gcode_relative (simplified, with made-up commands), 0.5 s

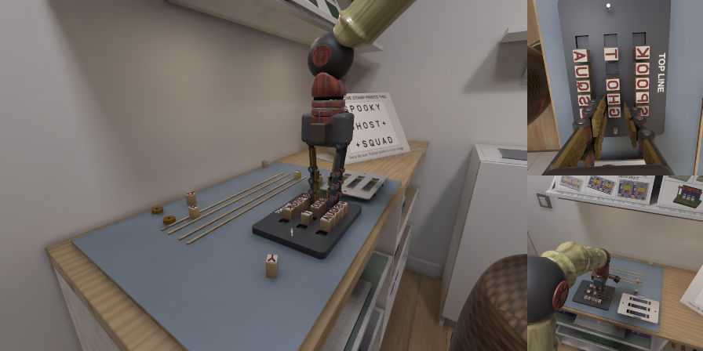R 429 178 49, 0 0 -100, 92 38 0, 27. Camera 68 533 261, 83 -47 -31, -50 -86 -3

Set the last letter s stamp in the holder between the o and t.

G91 G1 X0.1 Y-0.1 Z11.1 A0.0 B0.0 C0.0 S22.5
